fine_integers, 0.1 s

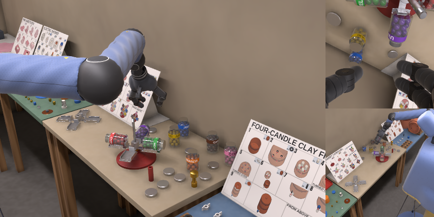R 807 -260 233, 41 33 -85, -62 79 1, 52, tips 0 -38 177, 15 36 178, -15 37 178. Base. Camera -5 -1582 899, 50 76 -41, 82 -57 -5
80706,-26010,23272,-8549,24707,2485,5249,0,-3849,17698,1517,3638,17830,-1517,3661,17803,0,0,0

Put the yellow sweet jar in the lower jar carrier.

84648,-26682,20988,-9040,26403,1623,5240,0,-3832,17696,1517,3695,17794,-1517,3723,17794,-5,6,4
